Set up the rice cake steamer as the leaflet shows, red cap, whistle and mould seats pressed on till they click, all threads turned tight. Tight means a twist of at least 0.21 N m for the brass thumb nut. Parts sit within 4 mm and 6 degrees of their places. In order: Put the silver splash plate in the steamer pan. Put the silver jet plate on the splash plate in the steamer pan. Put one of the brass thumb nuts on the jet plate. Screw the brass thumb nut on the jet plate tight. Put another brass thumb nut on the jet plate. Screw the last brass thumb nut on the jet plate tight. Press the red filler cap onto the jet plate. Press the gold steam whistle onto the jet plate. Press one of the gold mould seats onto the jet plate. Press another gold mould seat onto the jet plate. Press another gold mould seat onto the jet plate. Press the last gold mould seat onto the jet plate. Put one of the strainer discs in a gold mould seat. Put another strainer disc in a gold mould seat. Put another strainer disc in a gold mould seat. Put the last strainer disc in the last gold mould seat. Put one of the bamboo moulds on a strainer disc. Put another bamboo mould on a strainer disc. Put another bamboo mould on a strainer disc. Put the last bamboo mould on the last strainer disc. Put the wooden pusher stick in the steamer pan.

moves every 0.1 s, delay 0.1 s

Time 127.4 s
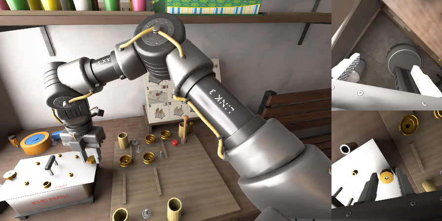C532 R439605337499600500600501504037e499514333 L376568234500600500576500565110e382491171 E466532

R500500500500447500500e497487489
R500500500500445500500
R501499500500444500500e499493494
R501500500500445500500e500500500
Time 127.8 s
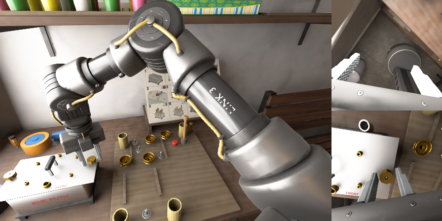C532 R439605337500600500569500572037e498510329 L376568234500600500576500565110e382491171 E466532

R500500500500445500500e500500500
R500500501500445500500e500501501
R500500500501445500500
R500500500501445500500e500500500
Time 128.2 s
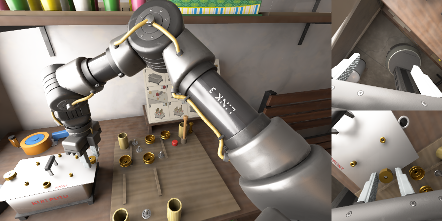C532 R439605337500600500508500600037e498510329 L376568234500600500576500565110e382491171 E466532

R500499499500444500500e500501501
R500500500500445500500e501501502
R500500500500444500500e500500500
R500500500500445500500e500500500
